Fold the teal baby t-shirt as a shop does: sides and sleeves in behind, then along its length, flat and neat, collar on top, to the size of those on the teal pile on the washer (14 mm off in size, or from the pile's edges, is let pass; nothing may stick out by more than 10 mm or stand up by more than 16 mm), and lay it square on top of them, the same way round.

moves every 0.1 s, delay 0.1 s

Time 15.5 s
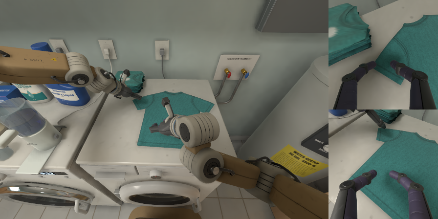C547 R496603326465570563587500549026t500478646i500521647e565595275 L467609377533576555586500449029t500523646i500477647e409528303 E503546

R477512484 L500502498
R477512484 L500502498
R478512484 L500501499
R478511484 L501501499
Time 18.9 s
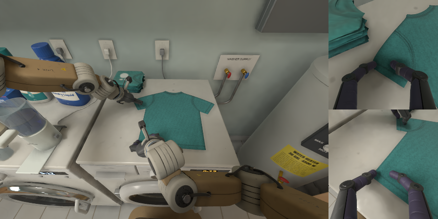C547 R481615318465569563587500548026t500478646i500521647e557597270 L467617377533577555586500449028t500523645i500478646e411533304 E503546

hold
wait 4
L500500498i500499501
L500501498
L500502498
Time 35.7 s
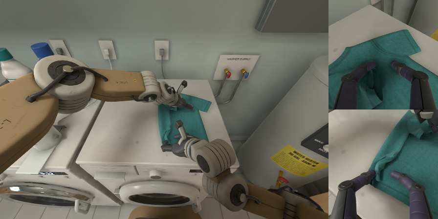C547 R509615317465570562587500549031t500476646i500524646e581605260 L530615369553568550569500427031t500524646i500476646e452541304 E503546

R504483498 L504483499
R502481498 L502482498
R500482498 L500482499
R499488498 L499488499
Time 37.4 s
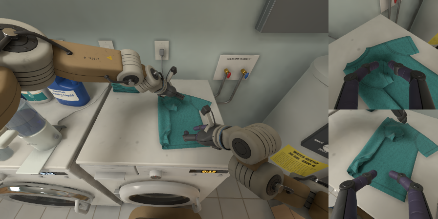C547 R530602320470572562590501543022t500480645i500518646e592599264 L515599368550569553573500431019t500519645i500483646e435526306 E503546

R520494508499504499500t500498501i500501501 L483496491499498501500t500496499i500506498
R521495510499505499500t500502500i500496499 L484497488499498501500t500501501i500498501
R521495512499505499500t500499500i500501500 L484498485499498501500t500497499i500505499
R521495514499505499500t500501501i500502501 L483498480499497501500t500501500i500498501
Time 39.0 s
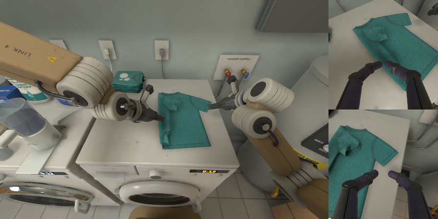C547 R557598348486577563598500521020t500481646i500518646e583594274 L495599334539574555581500441005t500512646i500490646e423513301 E503546

R501502518 L501505481499498501500i500499500
R501502518 L503506483499498501500
R501502519 L505507483
R500503518 L506508483499499500500t500497499i500505498
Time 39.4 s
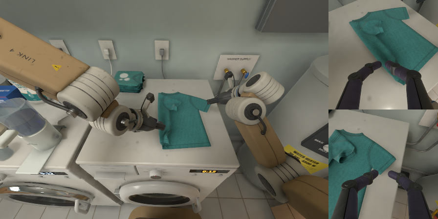C547 R558600357486577563598501521020t500481646i500518646e573593276 L495601327538575554582500443006t500512646i500489646e430512301 E503546

R498504518 L507508484498499501500t500501500i500499500
R497504518 L509509485t500496499i500505498
R496504517 L510509486499499501500t500492497i500511495
R497502510 L507505491t500487494i500518491
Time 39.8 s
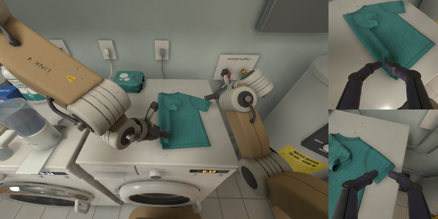C547 R557602364486577562598501521020t500481646i500518646e564591278 L498605321537576553583500444003t500511645i500491645e436513302 E503546

Lt500503501i500495502
R500498499 Li500495503
Lt500503502
hold
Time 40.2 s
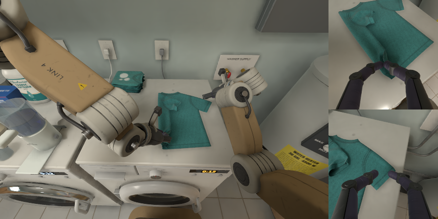C547 R557603367487577563598500521020t500481646i500518646e560590278 L500606319536577553583500444002t500510645i500491646e441514301 E503546

hold
L500501498
L500504498
L501505498
L501505499
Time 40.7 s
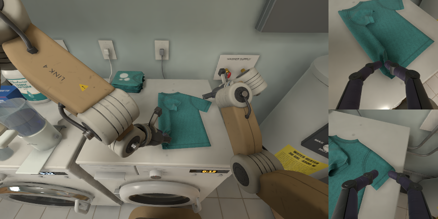C547 R557603367487576563598500521020t500481646i500518646e560590278 L500608319536577553583500444003t500511646i500490646e441515302 E503546

L500505498
L500505498
L500504498
L500504499
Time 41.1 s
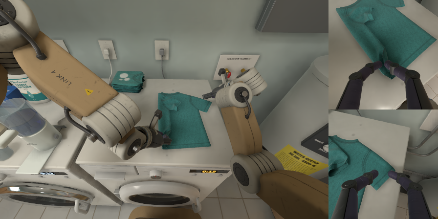C547 R557603367487577563598500521020t500481646i500518646e560590278 L500610319536577553583500444003t500511646i500490646e442518302 E503546

L500504499
L500505499e503504501
L499505499
L499504499501500500500
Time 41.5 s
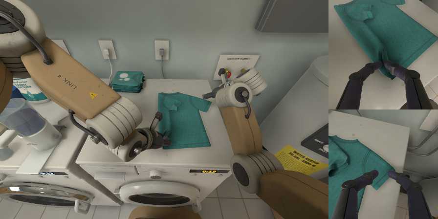C547 R557603367487576563598500521020t500481646i500518646e559590278 L500613319536577553583500444003t500511646i500490646e443519303 E503546

L500505498
L500505498
L500503499
L500502499
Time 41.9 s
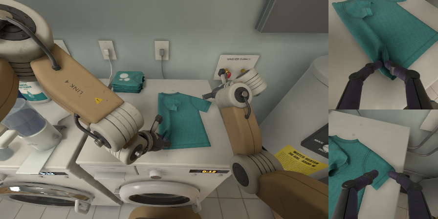C547 R557603367487577563598500521020t500481646i500518646e559590278 L500616319536576554583500444003t500510646i500490646e444522303 E503546

L500502499
L500502498
L499502498
L500499499
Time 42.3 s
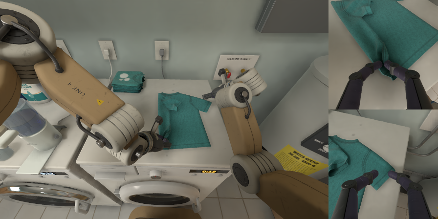C547 R557603367487576563598500521020t500481646i500518646e559590278 L500617319536576554583500444003t500510646i500490646e444522304 E503546

L500498499
hold
Lt500502500
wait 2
Lt500501501
hold
Lt500504501i500497500
L500499498
L501500497t500505501
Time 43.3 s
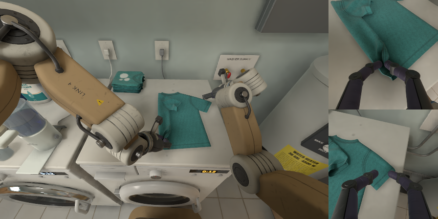C547 R557603367487576563598500521020t500481646i500518646e559590278 L500617319536576554583500444006t500512646i500489646e444522304 E503546

L502500497t500506500i500496500
L503500497i500497500
L503500497t500508500i500495500
L503499497t500508501
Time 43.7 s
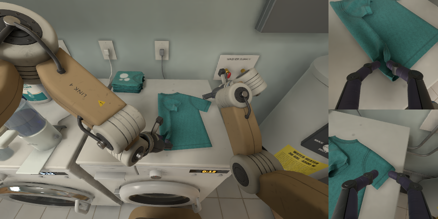C547 R557603367487576563598500521020t500481646i500518646e559590278 L501617319536576554583500445013t500516645i500486646e445523303 E503546

L503499497t500509501i500495500
L503499497t500508501i500495500
L503500497t500508501i500495501
L502500497t500508500i500495500
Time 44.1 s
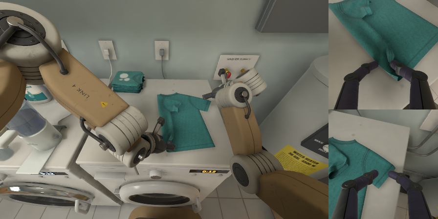C547 R557603367487576563598500521020t500481646i500518646e559590278 L502617318536576554583500445026t500524646i500481646e446523303 E503546

L502499496t500507500i500495500
L503499496t500507500i500495500
L503499497i500496500
L503500497t500506500i500495500
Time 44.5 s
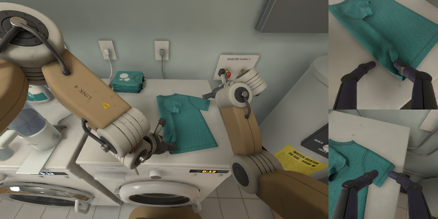C547 R557603367487576563598500521020t500481646i500518646e559590278 L503617317536576554583500444041t500532646i500475647e448523303 E503546

L502499497
L502499497t500505500i500495500
L502499497
L503500497t500505501i500495500
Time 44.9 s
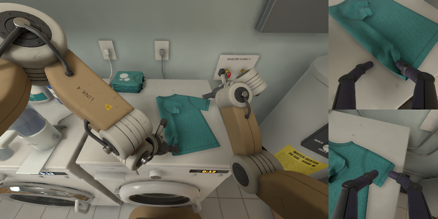C547 R557603367487576563598500521020t500481646i500518646e559590278 L504617316536576554583500444050t500537645i500469647e449523302 E503546

L503500497t500504501
L502500497t500502501
hold
Lt500500501
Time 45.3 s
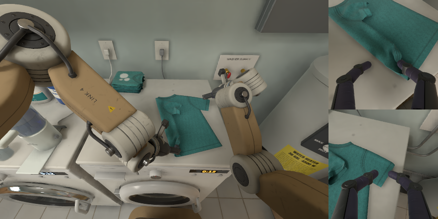C547 R557603367487576563598500521020t500481646i500518646e559590278 L505617316536576554583500445056t500539646i500466647e451523302 E503546

hold
Lt500500501
L500500499t500500499
L499500499t500500499
L496500500t500499499
L493499501t500499500
L491500501
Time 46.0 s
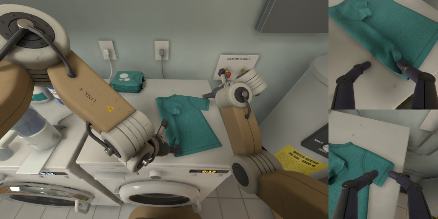C547 R557603367487576563598500521020t500481646i500518646e559590278 L504617316536576554583500445055t500537646i500465647e450523302 E503546

L490500501
L490500501t500498500
L489500502
L489500502t500497500
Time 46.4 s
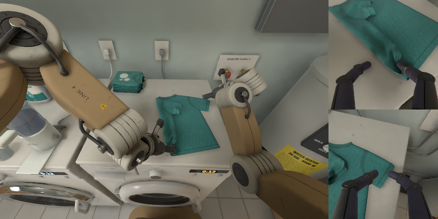C547 R557603367487576563598500521020t500481646i500518646e559590278 L500617317536576554583500444055t500537646i500465647e445523304 E503546

L488500503
L488500503
L488500503t500498501
L487500503
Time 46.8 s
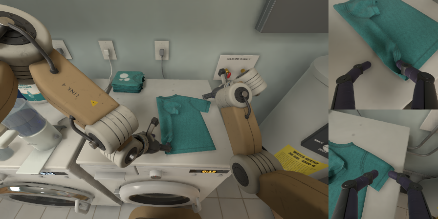C547 R557603367487576563598500521020t500481646i500518646e559590278 L496617319536576554583500445054t500536646i500465647e440523305 E503546

L487500503t500498500
L488500503
L488500503
L489500503t500498500
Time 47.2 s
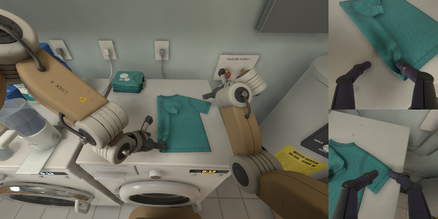C547 R557603367487576563598500521020t500481646i500518646e559590278 L492617320536576554583499445053t500535646i500465647e435523305 E503546

L490500503
L491500503
L492500502
L493500502
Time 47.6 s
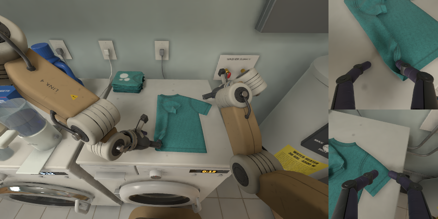C547 R557603367487576563598500521020t500481646i500518646e559590278 L488617322536576554583500445053t500535646i500465647e429524305 E503546

L495500501
L497500500
hold
Lt500499500
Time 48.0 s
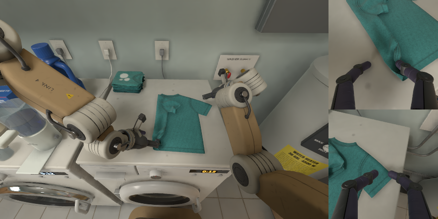C547 R557603367487576563598500521020t500481646i500518646e559590278 L487617322536576554583500444053t500535646i500465647e426524305 E503546

hold
L499498499
L499496499t500497499i500502500
L500492499t500496499i500505499
L501489499t500499500i500501500
L502487498t500496500i500507499
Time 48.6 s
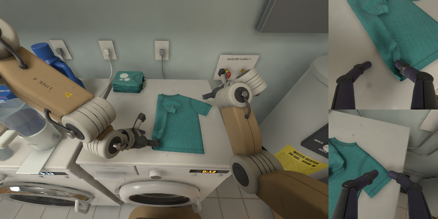C547 R557603367487577563598500521020t500481646i500518646e560590278 L487615322536576554583500444047t500532645i500468646e426521304 E503546

L503487497t500500501i500500501
L504488497t500498500i500501500
L504490497t500490498i500513497
L503493497t500495500i500505500
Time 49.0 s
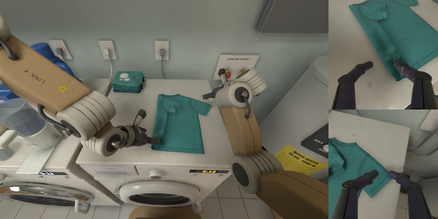C547 R557603367487576563598500521020t500481646i500518646e560590278 L488611322536576554583500444044t500531646i500470646e428518303 E503546

L503495497t500496501i500503501
L503497496t500497501i500502502
L503498496t500493498i500510498
L503499497t500498500i500501500
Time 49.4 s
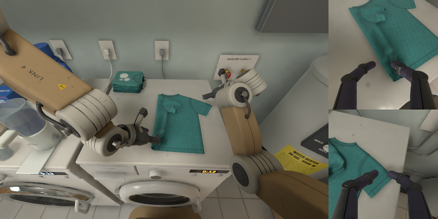C547 R557603367487577563598500521020t500481646i500518646e560590278 L489609321536576554583500444031t500524646i500476647e430516303 E503546

L504499497t500496499i500506498
L504499496t500490497i500514495
L503498496t500496501i500503501
L502498497t500502501i500498502
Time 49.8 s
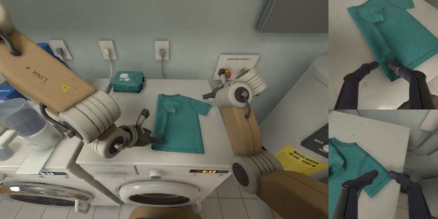C547 R557603367487577563598500521020t500481646i500518646e559590278 L491609320536576554583500444009t500514644i500489643e433516303 E503546

Lt500492497i500511496
Lt500499500i500501500
L500499499t500493498i500510496
Lt500503503i500495504
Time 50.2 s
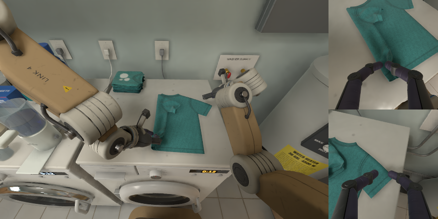C547 R557603367487576563598500521020t500481646i500518646e559590278 L491609319536576554583500444001t500511643i500493643e433515303 E503546

L501500497499499499500t500503501i500496502
L502501495498498498500t500496499i500506498
L502501494498498497500t500500501i500500501
L502501494498498497500t500493497i500510496
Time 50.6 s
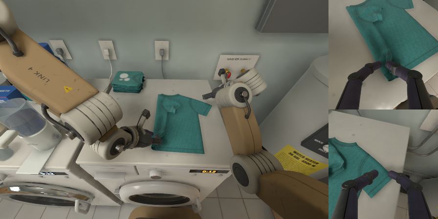C547 R557603367487576563598500521020t500481646i500518646e559590278 L491610319536577553584498446000t500510644i500493644e433516303 E503546

L503501494498498497500t500502501i500496502
L503502495498498496500t500501501
L501503497498498495500t500502502
L499505498497499495500
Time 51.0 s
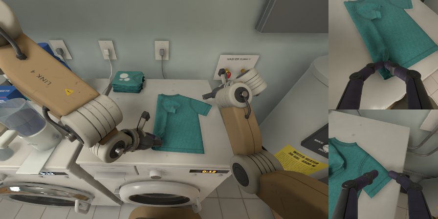C547 R557603367487576563598500521020t500481646i500518646e559590278 L492611317538576552585493448002t500511645i500492645e433518303 E503546

L499505499497500495500i500499501
L500505499498500496500
L500504499499500497500
L500504499
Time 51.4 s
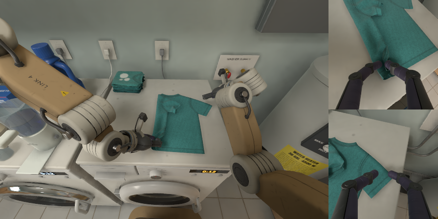C547 R557603367487577563598500521020t500481646i500518646e560590278 L492613317543576549585485450005t500511646i500490647e426523305 E503546

L500504498
L500503498
L500502499
L500501499
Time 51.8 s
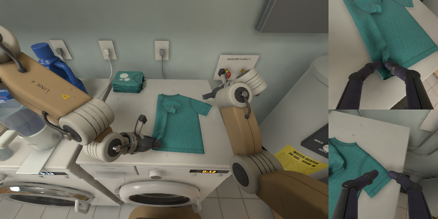C547 R557603367487577563598500521020t500481646i500518646e560590278 L492616317544575549585484449005t500511646i500490647e424527306 E503546

L500501499
L500502498
hold
L501501499
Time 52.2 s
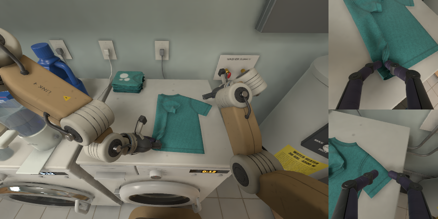C547 R557603367487577563598500521020t500481646i500518646e560590278 L492617317544575549585484450005t500511646i500490647e423528306 E503546

L500498499
L500498498i500499500
hold
L501499499
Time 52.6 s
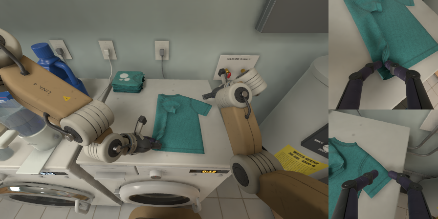C547 R557603367487577563598500521020t500481646i500518646e560590278 L492617317544575549585484449004t500511646i500490646e423528306 E503546

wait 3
L500500499
L501501499499501499500
Li500499501
L501501498t500502500i500496501
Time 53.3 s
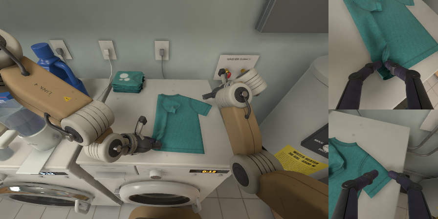C547 R557603367487576563598500521020t500481646i500518646e559590278 L492617317544575549585483449004t500511646i500490646e422528306 E503546

L501501498501500501500
L502501497501500503500t500504500i500493501
L503500496501500503500t500504500i500492502
L503500496501500503500t500507500i500490502
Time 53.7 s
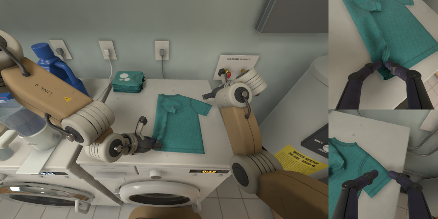C547 R557603367487577563598500521020t500481646i500518646e560590278 L493617317544575549584485449007t500513646i500489646e424528306 E503546

L503501497501500503500i500490502
L503501497501500502500t500506500i500489501
L502500497501500502500t500502500i500489501
L502500497501500502500t500502500i500487502
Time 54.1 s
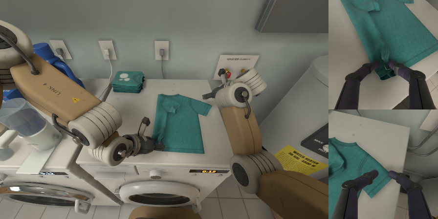C547 R557603367487576563598500521020t500481646i500518646e559590278 L494617316541576551585489448021t500521646i500483645e431526306 E503546

L502501497i500488502
L502501497501499501500t500502500i500488502
L502501497500499501500i500489502
L502500497500500501500
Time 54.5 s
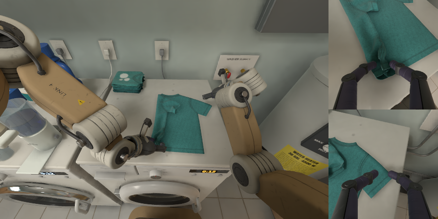C547 R557603367487576563598500521020t500481646i500518646e559590278 L495617316539576552585491449029t500523646i500477646e436525306 E503546

L501500498500500501500i500491502
hold
hold
L497498499499506500500i500495502
